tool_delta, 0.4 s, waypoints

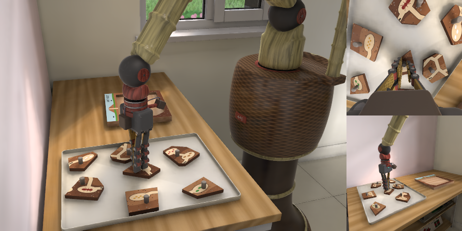R -97 553 826, 0 100 0, -65 0 76, 12. Base. Camera 594, 0 44 90, 100 -1 0

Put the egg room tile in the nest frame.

R500500485500500500488 B500500500
